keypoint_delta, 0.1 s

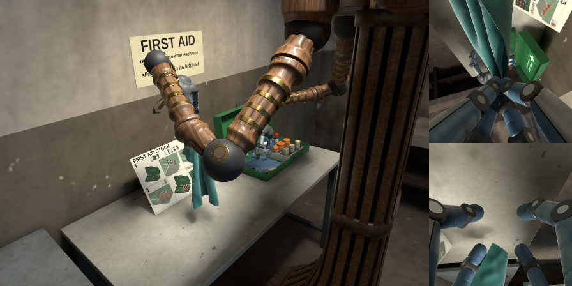R 180 672 1369, -25 89 -38, 11 -37 -92, 69, tips 0 -45 179, 44 0 179, 0 44 179, -44 0 179. L -103 337 1125, 31 75 59, -95 24 20, 0, tips 0 9 181, 10 0 184, 0 -10 184, -9 0 183. Base. Camera 1678, -2 40 92, 100 5 0

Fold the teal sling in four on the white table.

R495504504487497486496484483t500500500i500500500r500500500 L499495502505500500504500498t500471480i455500469m500545469r545500469 B500500500
